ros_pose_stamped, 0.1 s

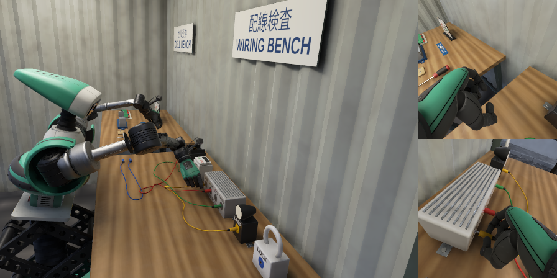R 606 -83 29, 38 -1 -93, -1 -100 1, 0, tips 17 36 106, 19 56 108, 6 45 63, -10 43 57, -22 42 51. L 512 406 173, 40 -15 -90, -34 -94 0, 15, tips 17 -26 107, 17 -68 108, 6 -44 74, -10 -40 66, -21 -39 59. Base. Camera 242 -1192 625, 32 90 -30, 95 -32 5
right_pose: {position: {x: 0.6063, y: -0.0834, z: 0.0294}, orientation: {x: 0.981, y: -0.003, z: 0.191, w: 0.005}}
right_gripper: {position: 0.0000}
right_thumb: {thumb_x: 0.0173, thumb_y: 0.0358, thumb_z: 0.1056}
right_index: {index_x: 0.0187, index_y: 0.0562, index_z: 0.1076}
right_middle: {middle_x: 0.0063, middle_y: 0.0448, middle_z: 0.0634}
right_ring: {ring_x: -0.0099, ring_y: 0.0432, ring_z: 0.0568}
right_little: {little_x: -0.0222, little_y: 0.0417, little_z: 0.0514}
left_pose: {position: {x: 0.5117, y: 0.4061, z: 0.1729}, orientation: {x: 0.961, y: -0.167, z: 0.216, w: 0.038}}
left_gripper: {position: 0.0149}
left_thumb: {thumb_x: 0.0170, thumb_y: -0.0258, thumb_z: 0.1067}
left_index: {index_x: 0.0172, index_y: -0.0679, index_z: 0.1077}
left_middle: {middle_x: 0.0061, middle_y: -0.0436, middle_z: 0.0737}
left_ring: {ring_x: -0.0095, ring_y: -0.0403, ring_z: 0.0660}
left_little: {little_x: -0.0214, little_y: -0.0392, little_z: 0.0592}
base: {forward: 0.0000, left: 0.0000, turn_left: 0.000}

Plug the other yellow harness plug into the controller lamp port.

right_pose: {position: {x: 0.6171, y: -0.0826, z: 0.0290}, orientation: {x: 0.981, y: -0.029, z: 0.194, w: 0.007}}
right_thumb: {thumb_x: 0.0215, thumb_y: 0.0597, thumb_z: 0.0896}
right_index: {index_x: 0.0241, index_y: 0.0332, index_z: 0.0896}
right_middle: {middle_x: 0.0063, middle_y: 0.0446, middle_z: 0.0632}
right_ring: {ring_x: -0.0099, ring_y: 0.0432, ring_z: 0.0558}
right_little: {little_x: -0.0220, little_y: 0.0417, little_z: 0.0516}
left_pose: {position: {x: 0.5126, y: 0.4062, z: 0.1723}, orientation: {x: 0.961, y: -0.167, z: 0.215, w: 0.038}}
left_gripper: {position: 0.0153}
left_thumb: {thumb_x: 0.0170, thumb_y: -0.0257, thumb_z: 0.1067}
left_index: {index_x: 0.0173, index_y: -0.0675, index_z: 0.1079}
left_middle: {middle_x: 0.0062, middle_y: -0.0437, middle_z: 0.0733}
left_ring: {ring_x: -0.0096, ring_y: -0.0395, ring_z: 0.0655}
left_little: {little_x: -0.0214, little_y: -0.0390, little_z: 0.0592}
base: {forward: 0.0001, left: 0.0001, turn_left: 0.000}
